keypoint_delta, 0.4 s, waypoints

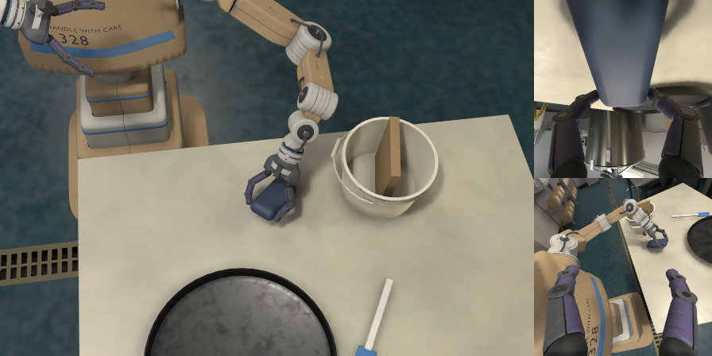R -324 1066 895, 83 55 10, -9 31 -95, 126, tips 0 -74 146, 0 74 147. L 49 1456 693, -37 75 -56, 84 0 -55, 67, tips 0 42 146, 0 -41 147. Camera 1529, 3 88 47, 100 -4 0

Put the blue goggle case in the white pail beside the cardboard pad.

R500500500500500500500500500 L546449569480485496504485480t500497500i500505500
